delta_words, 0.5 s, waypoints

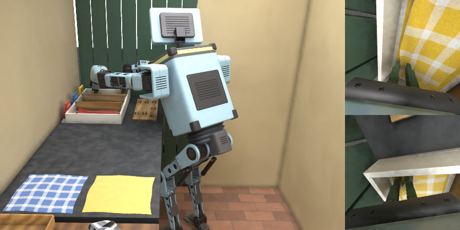R -346 736 2265, -24 94 22, 2 24 -97, 16. L -540 734 2266, -23 90 37, 1 38 -92, 16. Base. Camera 1569, 1 36 93, 100 -3 0

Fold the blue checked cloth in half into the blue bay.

R right 1 up 16 away 1 tipaway 0 L right 1 up 16 away 1 tipaway 0 B500500500
